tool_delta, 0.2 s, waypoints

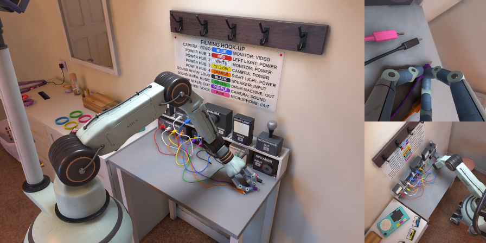R 265 846 877, 64 69 -33, -9 -37 -93, 4, tips 0 -12 145, 4 3 142, -10 8 146. Base. Camera 863, -2 51 86, 100 4 0

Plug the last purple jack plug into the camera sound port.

R505503495500500500496t500506497i498498499m509491494 B500500500
